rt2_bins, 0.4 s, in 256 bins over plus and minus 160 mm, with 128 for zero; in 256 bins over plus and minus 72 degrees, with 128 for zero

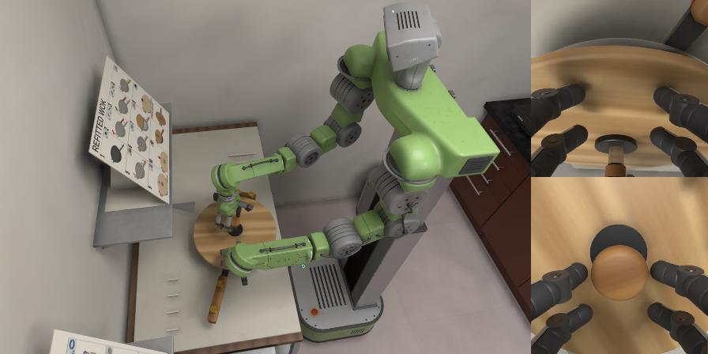R 522 -13 171, 0 0 -100, 50 87 0, 46, tips 18 -31 147, 18 31 146, -18 30 146, -18 -30 146. L 505 109 135, 1 -52 -86, 100 3 -1, 50, tips 18 33 146, 18 -34 147, -18 -33 147, -18 33 147. Base. Camera 539 723 1327, -12 -62 -78, -99 16 2

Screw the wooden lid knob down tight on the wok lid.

0 128 139 127 128 127 210 162 128 128 128 128 128 128 128 128 128 128 128 128 128 128 128 128 128 128 148 128 128 128 128 128 128 128 128 128 128 128 128 128 128 128
